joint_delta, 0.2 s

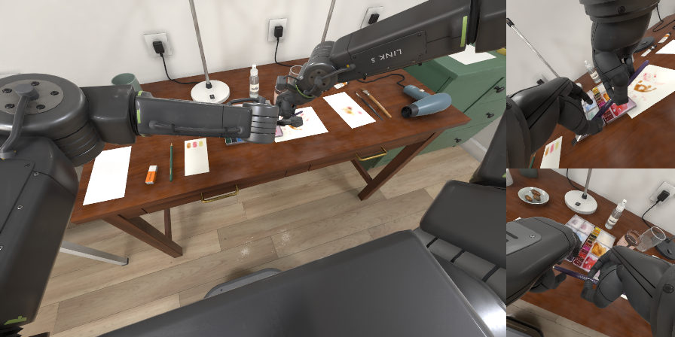R joints -43 136 26 112 -80 32 -115, 506 -212 120, -23 30 -93, 96 -8 -26, 0, tips 15 28 90, 16 44 92, 6 37 55, -8 33 49, -18 34 44. L joints 96 -2 -105 95 39 -73 111, 513 -170 122, 24 -22 -95, -96 7 -26, 19, tips 14 -19 102, 12 -64 106, 5 -37 56, -9 -35 49, -18 -34 44. Torso joints 601. Camera 122 -22 510, 54 -16 -83, -29 -96 0

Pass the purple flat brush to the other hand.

Rt500504498i501495497m500501498r500501499l500500500 L500500500500500500500538t499527502i501478499m500500505r500501506l500501503
